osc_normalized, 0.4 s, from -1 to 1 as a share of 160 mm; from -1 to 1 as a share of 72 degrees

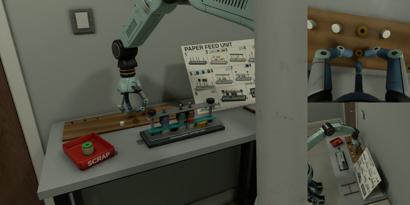R 602 182 32, 0 -1 -100, 43 90 -1, 31, tips 0 -24 133, 20 12 132, -21 12 132. Base. Camera -199 371 357, 89 -31 -34, -36 -93 -7

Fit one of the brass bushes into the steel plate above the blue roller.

[-0.004, 0.007, -0.106, 0.003, 0.002, 0.004, 0.56, 0.000, 0.000, 0.000, 0.000, 0.000, 0.000, 0.000, 0.000, 0.000, 0.000, 0.000, 0.000]
